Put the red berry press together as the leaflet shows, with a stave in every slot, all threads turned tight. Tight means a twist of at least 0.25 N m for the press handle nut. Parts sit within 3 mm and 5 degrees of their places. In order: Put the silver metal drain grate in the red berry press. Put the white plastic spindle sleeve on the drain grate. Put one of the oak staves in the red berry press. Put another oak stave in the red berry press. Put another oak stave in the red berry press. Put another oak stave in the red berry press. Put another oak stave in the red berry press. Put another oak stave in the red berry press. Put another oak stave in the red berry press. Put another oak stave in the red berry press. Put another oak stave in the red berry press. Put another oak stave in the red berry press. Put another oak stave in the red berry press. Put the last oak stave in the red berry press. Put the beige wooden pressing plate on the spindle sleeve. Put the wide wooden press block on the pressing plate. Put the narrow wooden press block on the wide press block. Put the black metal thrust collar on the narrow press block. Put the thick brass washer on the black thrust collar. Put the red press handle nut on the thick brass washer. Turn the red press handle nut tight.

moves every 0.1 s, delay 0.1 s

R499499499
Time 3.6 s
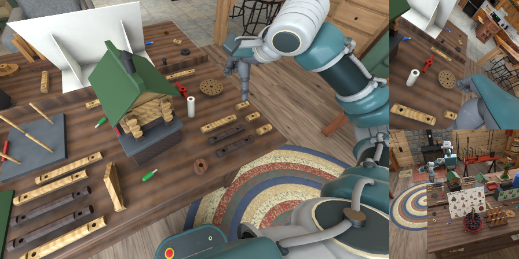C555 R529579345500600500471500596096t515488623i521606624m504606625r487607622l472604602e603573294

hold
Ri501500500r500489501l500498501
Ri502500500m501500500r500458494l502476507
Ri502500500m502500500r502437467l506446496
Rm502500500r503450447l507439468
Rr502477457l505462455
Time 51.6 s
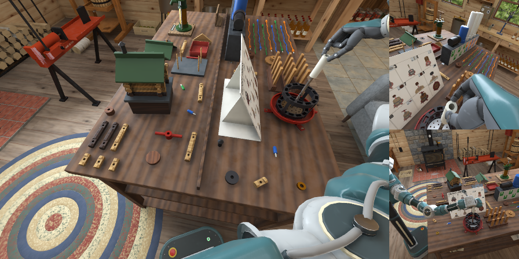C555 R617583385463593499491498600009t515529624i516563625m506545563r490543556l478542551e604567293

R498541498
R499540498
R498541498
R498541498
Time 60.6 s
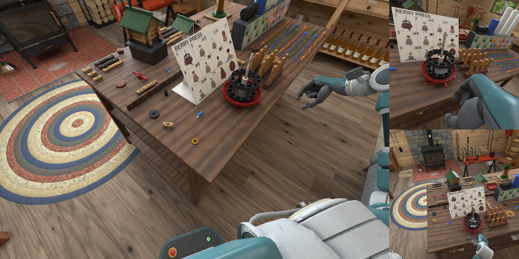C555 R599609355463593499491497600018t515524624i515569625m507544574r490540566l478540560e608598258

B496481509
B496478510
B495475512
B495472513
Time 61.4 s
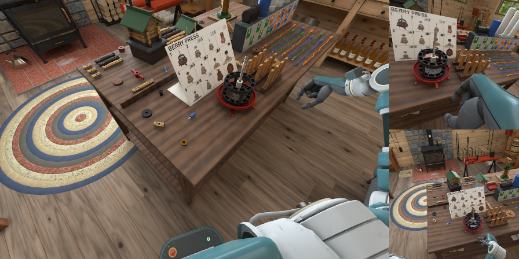C555 R599610355462593499491497600018t515524624i515569625m507544574r490540566l478540560e606598257

B493458520
B493457521
B493455522
B493453523
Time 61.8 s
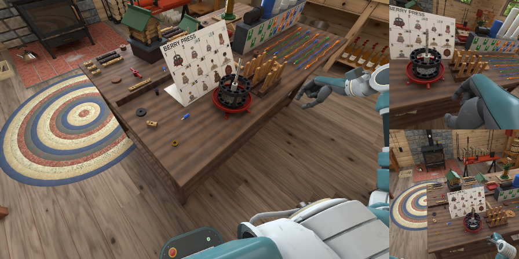C555 R599610355462593499491497600018t515524624i515569625m507544574r490540566l478540560e606598257

B493451524
B492450524
B492450524
B491449525
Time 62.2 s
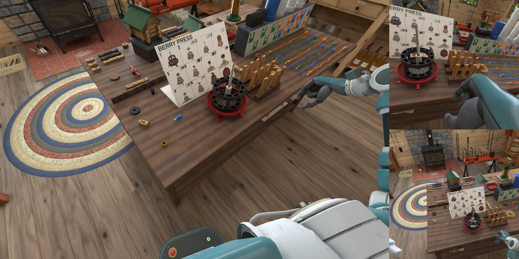C555 R599610355462593499491497600018t515524624i515569625m507544574r490540566l478540560e605598257

B492448525
B492447526
B492448525
B491448525
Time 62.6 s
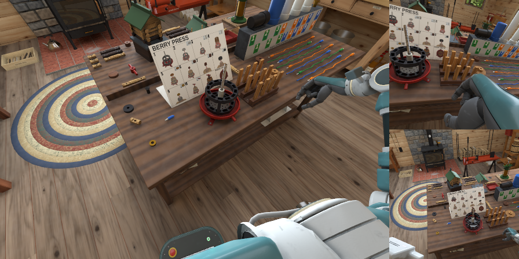C555 R599609355462593499491497600018t515524624i515569625m507544574r490540566l478540560e605598257

B491449525
B492449525
B492450524
B493451523
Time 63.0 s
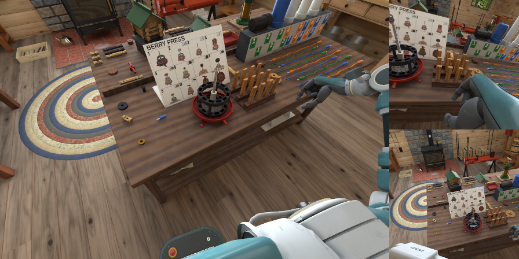C555 R599609355462593499491497600018t515524624i515569625m507544574r490540566l478540560e605598257

B493453523
B493455522
B492456521
B493458520
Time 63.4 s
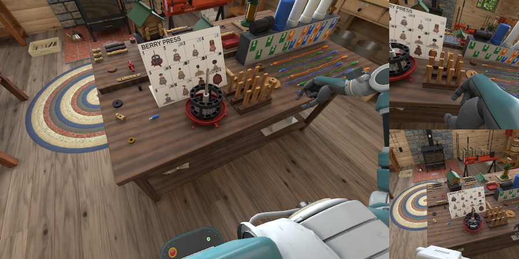C555 R599610355462593499491497600018t515524624i515569625m507544574r490540566l478540560e606598257

B494461519
B494464518
B494466517
B495469516
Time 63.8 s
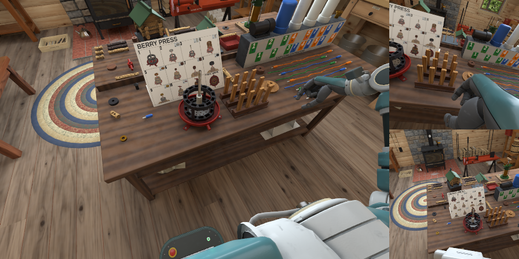C555 R598610355462593499491497600018t515524624i515569625m507544574r490540566l478540560e606598257

B495472514
B496475512
B496478510
B497481509
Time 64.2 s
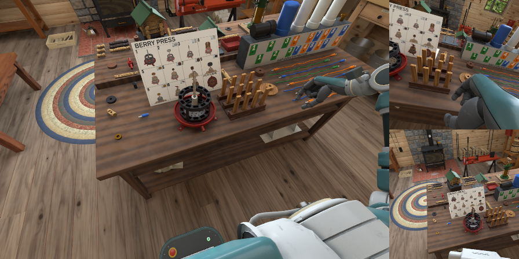C555 R598609355462593499491497600018t515524624i515569625m507544574r490540566l478540560e606598257

B497485507
B498488506
B499492504
B499496502
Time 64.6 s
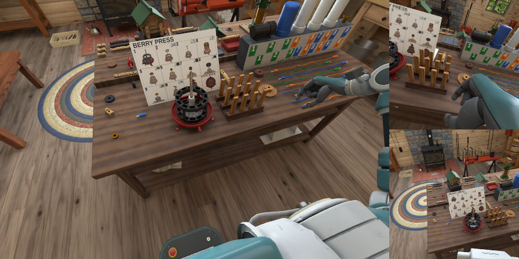C555 R598609355462593499491497600018t515524624i515569625m507544574r490540566l478540560e607598258

hold
hold
hold
hold
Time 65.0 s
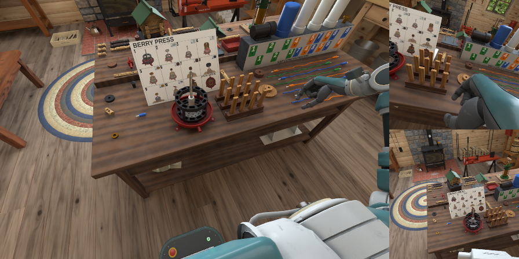C555 R599609355463593499491497600018t515524624i515569625m507544574r490540566l478540560e608598258

R488500506500499498500t500502500i500497500
R476500513501497496500t500503500
R464500520501496494500t501508498i501491498m500500498r500500498l501500499
R458501523501496493500t500501500i500498500m499500500r500500501l501499500
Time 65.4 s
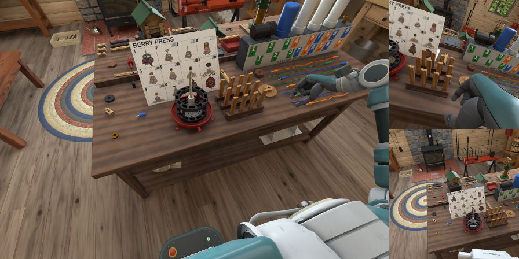C555 R592610359466594499488497599014t515526624i515567625m507544574r490540566l478540560e608597260

R456501525502496492500t500505499i500494499m500500499r500500499l501500499
R456502526502496493500t499498501i499503501m500500501r500500501l500500501
R456502526502496493500m500500501
R456501525502496493500t500497501
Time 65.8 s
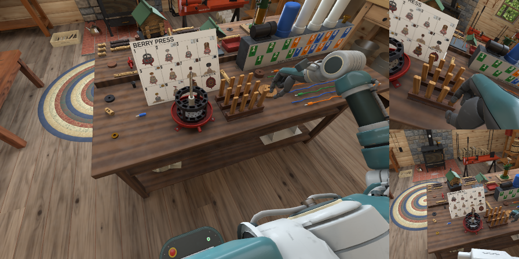C555 R575611370477597498481498598010t515529624i515564625m506544573r490540566l479539559e609590270

R455501525502495493500e479504537
R455502525501495493500i500501500
R455502526501495493500
R455501526502496493500
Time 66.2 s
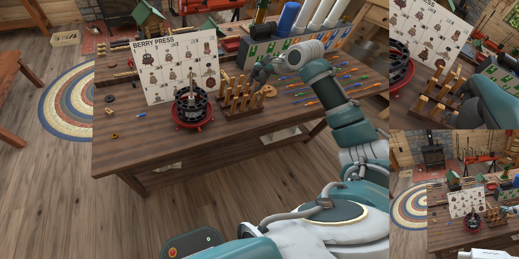C555 R557612382487599498474499597013t515527624i515566626m506544574r490540566l479539560e601590285

R456503524502496492500
R460507522502496493500
R473513514502496495500
R487517506501498497500
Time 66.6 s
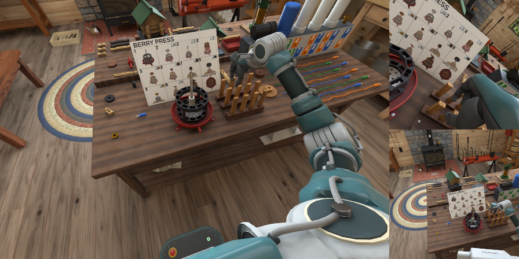C555 R540615392498600499468500595013t515527625i515566625m506544574r490540566l479539560e587593299

R497512500501499498500
R499505498
hold
hold
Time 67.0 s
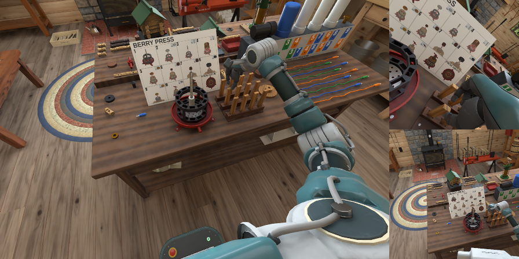C555 R539619393500600500466500594013t515527625i515566625m506544574r490540566l479539560e584595301

R499506499
R499514499t500504500i500497500
R499517499t500506500i500495500
R500514499i500495500
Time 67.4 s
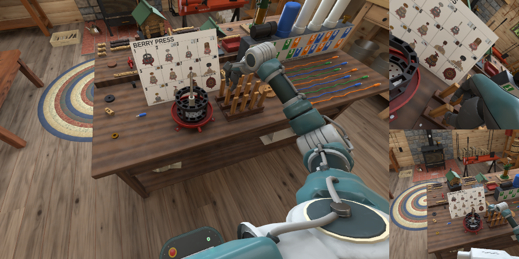C555 R539623393500600500466500594010t515529625i515565626m506544574r490540566l479539560e584596300

R499507499t500505500i501494500
R499502498500501500500t500505500i501494500
R499499498t500505500i501494500
Rt500502499i500497499
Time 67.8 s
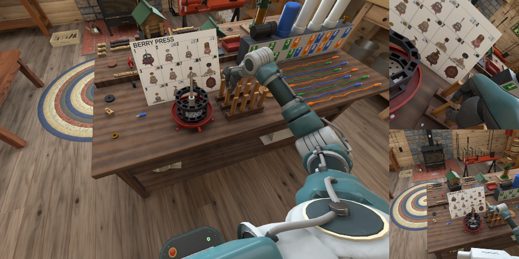C555 R539626393500600500467500594002t515534625i516559626m506544574r490540566l479539560e584598299

Rt501506498i501494498m500500499r500500499l500500499
Rt501510496i502490496m500500497r500500497l501500497
Rt501511496
Rt501511497i502489497m500500497r500500497l501501497
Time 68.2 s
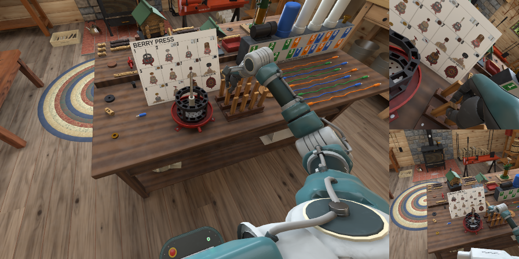C555 R539626393500600500467500595001t515535624i516557626m506544572r490540564l479539558e584598299

Ri501490497m500500497r500500497l501500498
Rm500500497l500500498
R500496499m500500497r500500497l500500498
R500484499
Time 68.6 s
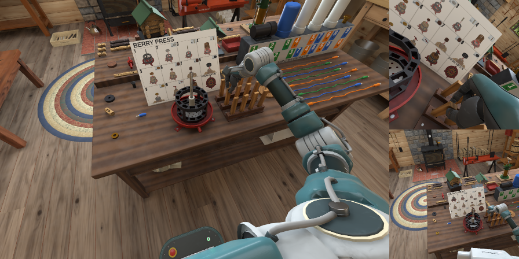C555 R539626393500600500467500594001t515535624i516557626m506544569r490540561l479540555e584598299

R499469499m500500497r500501497l500501498
R499454499500503500500
R499447498500507500500m500500497r500501498l500501498
R498444493500511500500
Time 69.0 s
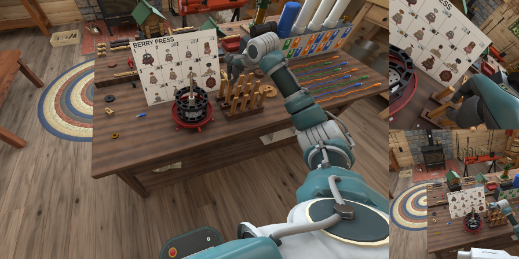C555 R539612393500600500470500595001t515535624i516557626m506544566r490541558l478541553e584594302

R495448486500514500500m500501497r500501498l500501498
R489458473500515500500
R482470462500516500500
R470481462500516500500r499502499
